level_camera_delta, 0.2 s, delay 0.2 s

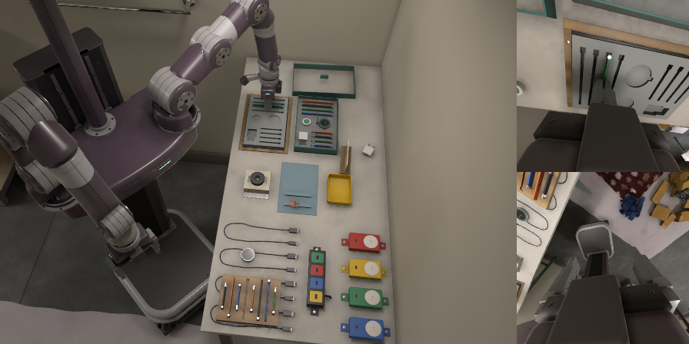R -309 1093 439, 0 100 0, -75 0 -66, 94. L 34 1291 1134, 0 100 -1, -10 -1 -99, 3. Base. Camera 2146, 0 84 54, 100 0 0

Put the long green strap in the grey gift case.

R500500500 L499503500500500500510 B500500500
